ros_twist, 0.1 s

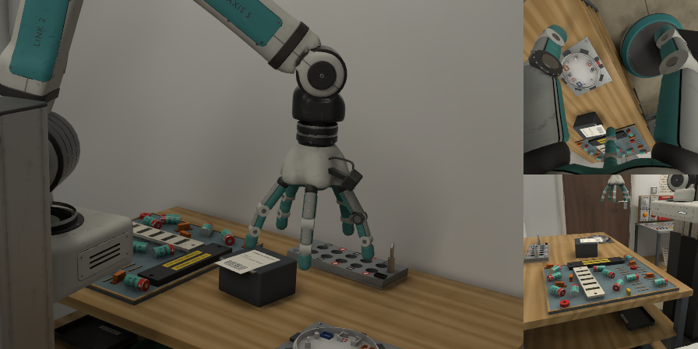R 235 -379 257, 0 0 -100, 0 100 0, 158, tips 0 -90 147, 85 -28 147, 53 73 147, -53 73 147, -85 -28 147. Base. Camera -782 -792 644, 87 43 -26, 45 -89 4

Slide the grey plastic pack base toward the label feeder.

twist: {linear: {x: -0.004, y: -0.002, z: -0.031}, angular: {x: 0.00, y: 0.00, z: 0.00}}
gripper: {position: 0.158}
thumb: {thumb_x: 0.000, thumb_y: 0.000, thumb_z: 0.000}
index: {index_x: 0.000, index_y: 0.000, index_z: 0.000}
middle: {middle_x: 0.000, middle_y: 0.000, middle_z: 0.000}
ring: {ring_x: 0.000, ring_y: 0.000, ring_z: 0.000}
little: {little_x: 0.000, little_y: 0.000, little_z: 0.000}
cmd_vel: {linear: {x: 0.000, y: 0.000}, angular: {z: 0.00}}
